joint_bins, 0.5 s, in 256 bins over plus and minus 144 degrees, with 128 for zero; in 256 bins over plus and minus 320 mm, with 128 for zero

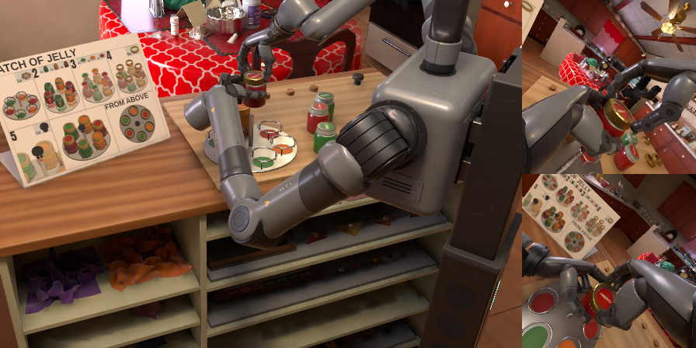R joints 127 78 -122 134 69 -59 94, 540 -151 224, 0 0 -100, 99 -14 0, 50, tips 17 16 124, 27 83 125, 6 81 124, -14 43 56. L joints 35 17 -30 97 88 -50 37, 540 -149 180, -50 -84 -20, -86 51 0, 54, tips 18 -14 123, 27 -84 125, 6 -85 124, -14 -42 56. Torso joints 654. Base. Camera -217 1118 870, 42 -73 -54, -85 -52 4

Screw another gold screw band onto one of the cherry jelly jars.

128 109 133 114 152 104 166 93 128 128 128 128 128 128 128 128 128 128 128 128 128 128 128 128 128 128 128 104 127 128 128 128 128 128 128 127 128 128 128 128 128 128 128 128
